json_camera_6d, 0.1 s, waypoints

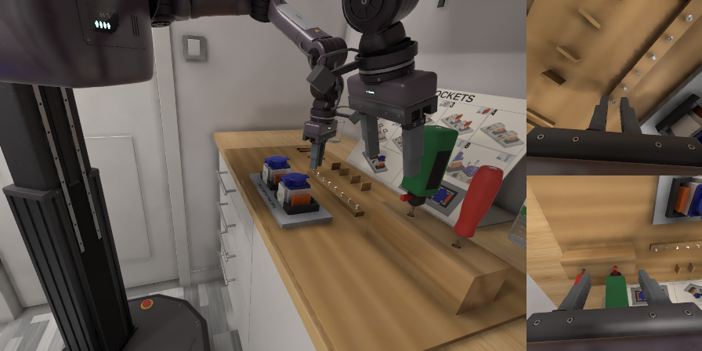R 190 -28 389, 28 83 48, -30 -40 87, 70. L 152 -36 749, -5 91 41, -62 29 -73, 17. Base. Camera 317, 5 -91 -41
{"right": {"position": [0.190, -0.028, 0.389], "rotation": [-0.912, 0.387, -0.137, -0.300, -0.399, 0.866], "gripper": 0.070}, "left": {"position": [0.152, -0.036, 0.749], "rotation": [0.782, 0.289, -0.552, -0.621, 0.289, -0.729], "gripper": 0.017}, "base": [0.000, 0.000, 0.000]}

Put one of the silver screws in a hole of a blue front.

{"right": {"position": [0.190, -0.028, 0.390], "rotation": [-0.912, 0.386, -0.138, -0.300, -0.399, 0.866], "gripper": 0.070}, "left": {"position": [0.152, -0.026, 0.754], "rotation": [0.783, 0.288, -0.552, -0.620, 0.290, -0.729], "gripper": 0.017}, "base": [0.000, 0.000, 0.000]}
